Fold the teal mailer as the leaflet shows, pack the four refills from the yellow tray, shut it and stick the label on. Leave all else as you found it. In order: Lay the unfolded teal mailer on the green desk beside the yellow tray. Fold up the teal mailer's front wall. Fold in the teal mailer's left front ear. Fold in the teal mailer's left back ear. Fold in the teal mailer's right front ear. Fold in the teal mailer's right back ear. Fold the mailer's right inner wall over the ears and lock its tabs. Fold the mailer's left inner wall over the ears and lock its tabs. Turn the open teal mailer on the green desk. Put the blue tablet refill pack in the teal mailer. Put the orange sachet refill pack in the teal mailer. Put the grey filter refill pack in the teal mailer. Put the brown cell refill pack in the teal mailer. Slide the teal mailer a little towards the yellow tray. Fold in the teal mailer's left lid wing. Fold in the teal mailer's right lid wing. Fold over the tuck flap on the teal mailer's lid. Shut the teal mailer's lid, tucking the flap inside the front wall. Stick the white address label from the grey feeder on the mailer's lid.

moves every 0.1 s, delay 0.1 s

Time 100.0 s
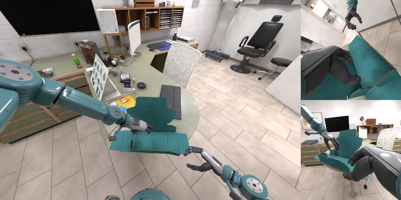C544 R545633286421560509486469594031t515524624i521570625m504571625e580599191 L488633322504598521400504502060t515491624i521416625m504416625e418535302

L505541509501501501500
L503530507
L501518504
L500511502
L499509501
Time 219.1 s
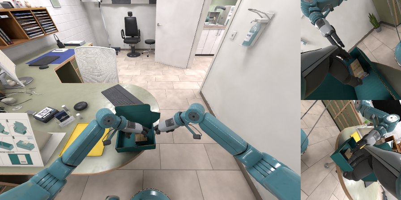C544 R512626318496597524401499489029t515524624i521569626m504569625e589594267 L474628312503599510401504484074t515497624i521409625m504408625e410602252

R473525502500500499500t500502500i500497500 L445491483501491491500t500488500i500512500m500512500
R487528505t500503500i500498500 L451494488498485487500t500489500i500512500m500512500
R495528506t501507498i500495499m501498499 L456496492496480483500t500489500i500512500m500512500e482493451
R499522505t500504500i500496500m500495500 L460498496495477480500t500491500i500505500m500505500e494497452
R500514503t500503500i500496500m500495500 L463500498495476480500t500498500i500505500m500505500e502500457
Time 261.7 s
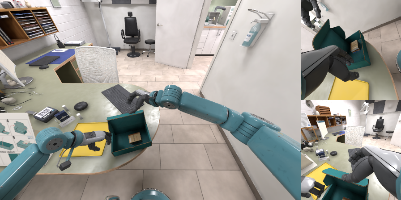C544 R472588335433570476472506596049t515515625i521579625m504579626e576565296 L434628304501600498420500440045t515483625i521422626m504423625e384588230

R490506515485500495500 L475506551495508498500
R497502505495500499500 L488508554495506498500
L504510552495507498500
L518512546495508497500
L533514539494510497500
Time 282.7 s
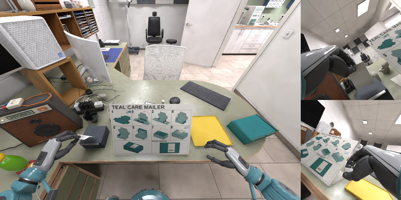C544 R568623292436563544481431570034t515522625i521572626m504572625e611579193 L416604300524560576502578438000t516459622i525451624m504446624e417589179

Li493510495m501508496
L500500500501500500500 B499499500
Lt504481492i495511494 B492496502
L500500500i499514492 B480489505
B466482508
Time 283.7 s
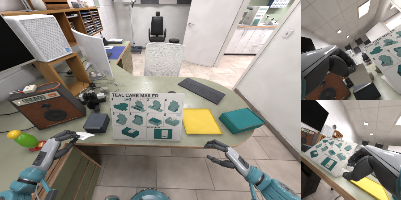C544 R568623293436563544481431570034t515522625i521572626m504572625e612579192 L416604300524559577502579439000t514458622i522450624m505446625e419590178

B482491504
B494496502
Lt507482492i498514493 B500494502
B499487503
B497478505
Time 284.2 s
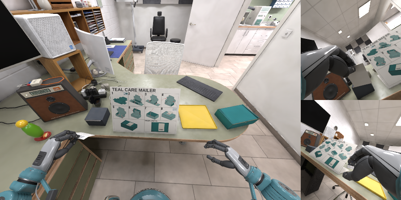C544 R569623292436563544480431570034t515522625i521572626m504572625e613579192 L416604300524559577502579439000t515458622i525451624m505446624e420590179

B495469508
B493462510
B492455512
B492450513
Lt506481492i493513493 B491445515
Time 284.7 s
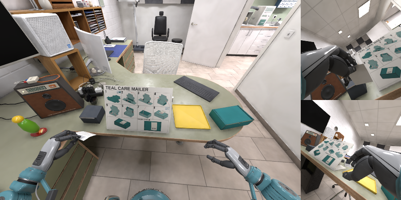C544 R568623292436563544481431570034t515522625i521572626m504572625e614579193 L416604300524559577502579439000t516459622i527452624m505446625e421590179

B490440516
B490436516
B490433517
B489431518
B489430518
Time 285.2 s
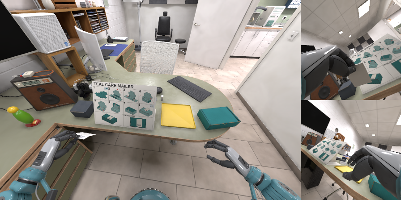C544 R568623292436563544481431570034t515522625i521572626m504572625e615579193 L416604300524559577502579439000t514458622i520450624m505447624e422590178

Lt509481491 B489430518
B490431518
B490433518
B490436517
B490439516
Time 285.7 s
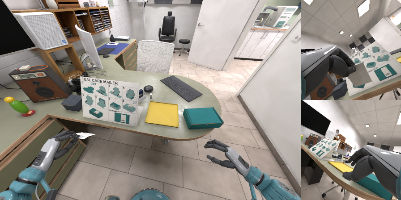C544 R568623292436563544481431570034t515522625i521572626m504572625e614579193 L416604300523559577502579439000t515458622i520450624m505447624e422590178

B491443515
B492449514
B493455512
B494461510
B495468508
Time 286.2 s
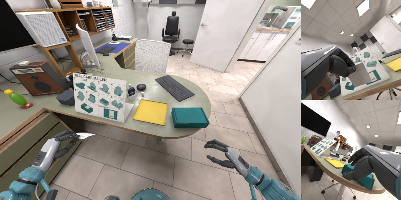C544 R568623292436563544481431570034t515522625i521572626m504572625e613579193 L416604300523559577502579439000t515458622i520450624m505447624e420590179

B496475506
B497483504
B498491503
B499496502
B500493503
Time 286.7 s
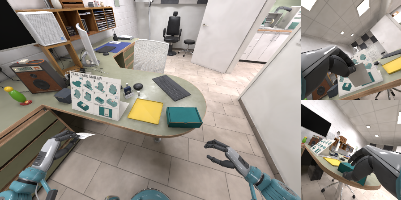C544 R568623292436563544481431570034t515522625i521572626m504572625e611579193 L416604300523559577502579439000t515458622i520450624m505447624e418590180

B501484507
B502474511
B503465514
B503458518
B503452521
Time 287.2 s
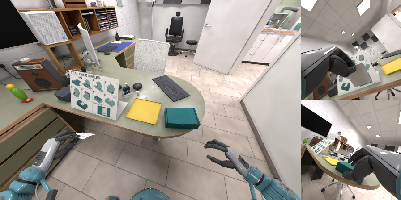C544 R568623292436563544481431570034t515522625i521572626m504572625e614579194 L416604300524559577502579439000t515458622i520450624m505447624e421590179

B504446523
B505441525
B505437528
B506433529
B506431529
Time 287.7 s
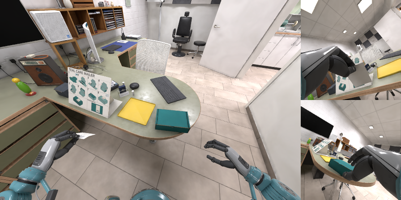C544 R568623292436563544481431570034t515522625i521572626m504572625e615579194 L416604300524559577502579439000t515458622i520450624m505447624e422590179

B506431530
B506431530
B506432530
B505434528
B505438527
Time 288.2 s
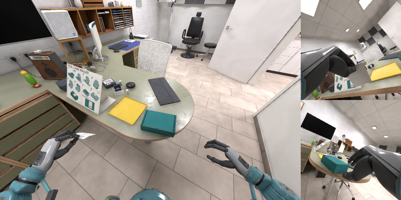C544 R568623292436563544481431570034t515522625i521572626m504572625e615579194 L416604300524559577502579439000t515458622i520450624m505447624e422590179

B505442525
B504448523
B503454520
B503461517
B503468514
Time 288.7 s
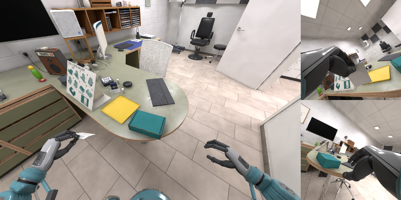C544 R568623292436563544481431570034t515522625i521572626m504572625e613579194 L416604300523559577502579439000t515458622i520450624m505447624e420590179

B502477510
B501485506
hold
Lt508482492i500516492
hold
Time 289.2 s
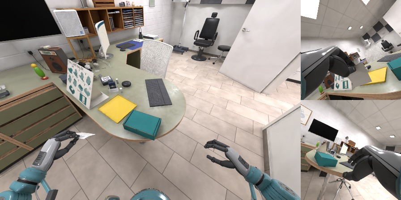C544 R568623292436563544481431570034t515522625i521572626m504572625e610579193 L416604300523559577502579439000t515458622i520450624m505447624e418590180

hold
hold
hold
Le491495499
Le483490498
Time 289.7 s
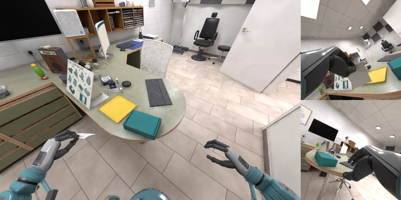C544 R568623292436563544481431570034t515522625i521572626m504572625e611579193 L416604300523559577502579439000t515459622i519450624m505448624e417589179

Le480488498
Le482489499
Le485491500
Le487492500
Le488493501
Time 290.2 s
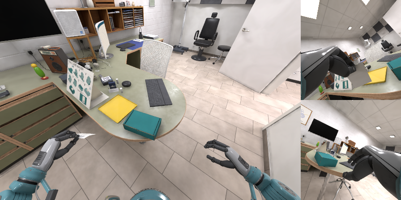C544 R568623292436563544481431570034t515522625i521572626m504572625e611579193 L416604300524559577502579439000t515459622i519450624m505448624e408583179

R490499511494503496500 L510499508501502499500
R477497526486508490500 L524499518503505498500
R471496533484510488500 L531499523504507497500e501522523
R475495529486509489500 L527499520503507498500t507482492i501517491m499506497e502519521
R480496524488508491500 L522499516503505498500e499514519
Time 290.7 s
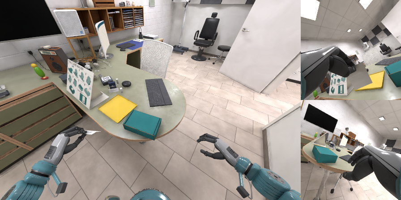C544 R560623302449578537481447583034t515522625i521572626m504572625e624572210 L426603307531555577500581442000t515459622i519450624m505448624e406590187

R483497521489508491500e516487555 L520499515503505498500e497511518
R484498522489508491500e504501548 L521499516502505498500m501504498e498512520
R482498524487508490500e492517543 L523499517502506498500e499513522
R479499525486508489500e480532541 L525499518503506498500e500513524
R475498527485507489500e468540545 L527499520503506497500e501514527
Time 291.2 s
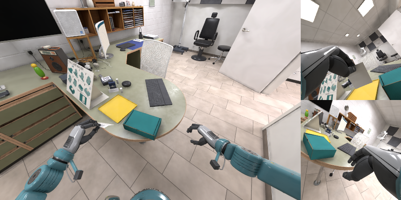C544 R551622314469592525487470594034t515522625i521572626m504572625e623576235 L438603316540550577497584446000t515459623i520450624m504447624e406597198

R473498531483507487500e456541556 L532499524504507497500i500516491m500505497e504516533
R471497532484503487500 L538499527505509496500
R473496528492489490500 L541501527505509496500
R478497523498476494500 L542503523505508496500
R482497519501470496500 L545507517507506497500
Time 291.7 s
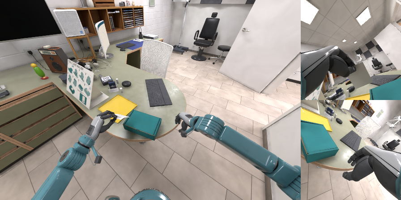C544 R537622328488599503479494598034t515522625i521572626m504572625e606586260 L457603329553541574496589454000t516459622i520450624m504447624e413606216

R483497518502470497500 L545511512508503497500e550516516
R483498517502470497500 L544517507509501496500e557512509
R483498516502470497500 L541523502509500496500e557507507
R484498516502469497500 L537530500508500497500e546503510
R483498516502469497500 L529531500507500497500e527501514
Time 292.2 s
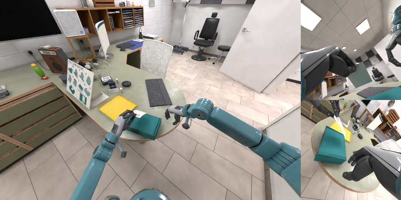C544 R528620337494600501431495572034t515522625i521572626m504572625e601579274 L480611334558526577500595468000t516459622i520450624m504447624e441612222

R483498516501470497500 L515522500504500498500e509501512
R484498514501473498500 L504511500t506482493i499516492e499500506
R491498508501484499500
hold
Lt505482492i497514493
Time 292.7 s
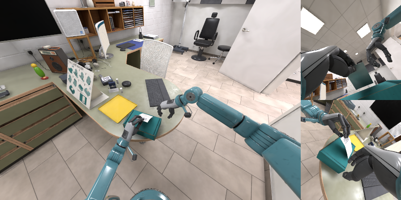C544 R521620343498600501407497537034t515522625i521572626m504572625e593575283 L486618334559520578503596473000t516459623i523450624m504447624e443612226

hold
R498501501 L500503500t504482492i496512494
R491502504 L503509498500498500500t502482492i493507497e503500499
R485502506500499500500 L505514496500496500500t501489496i494504498m500504498e504500499
R482502507 L502516496t502490496i496508496e500500501
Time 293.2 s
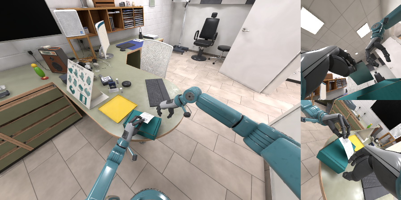C544 R519620344497600501407497537034t515522625i521572626m504572625e590575285 L487621333557520579503596473000t517458623i522449625m504447624e444612225

R482502507500499499500 L499515496i498512494m500502499e496501503
R482502507500499499500 L498513496t503489496i499514494m500503499e496501503
R484502507 L499510497e498500502
R491501504
Lt502488496i497510496
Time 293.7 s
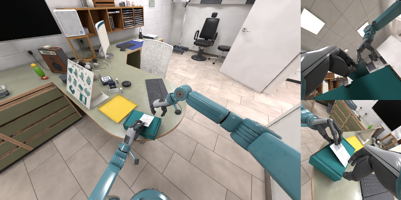C544 R510621348498600500406498535034t515522625i521572626m504572625e582575289 L487628331556521580503596473000t517460623i523450624m504447624e443612226

L500500500
hold
Lt502487495i498512494
R500500500
hold
